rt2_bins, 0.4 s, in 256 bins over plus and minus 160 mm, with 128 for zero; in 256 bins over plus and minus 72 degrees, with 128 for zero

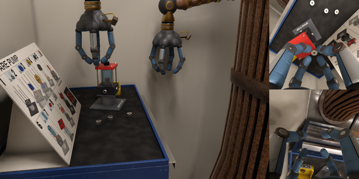R 200 -330 104, 0 0 -100, 54 84 0, 62, tips 0 -40 179, 41 0 179, -1 41 178, -40 0 179. L 516 -161 196, -1 0 -100, 7 100 0, 28, tips 0 24 179, 24 0 178, 0 -24 179, -24 0 178. Base. Camera 490 804 382, -11 -94 -31, -99 13 -2

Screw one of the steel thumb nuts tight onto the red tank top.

0 128 128 128 128 128 128 174 128 128 128 128 128 128 128 128 128 128 128 128 128 128 129 128 128 208 218 128 128 128 128 128 128 128 128 128 128 128 128 128 128 128
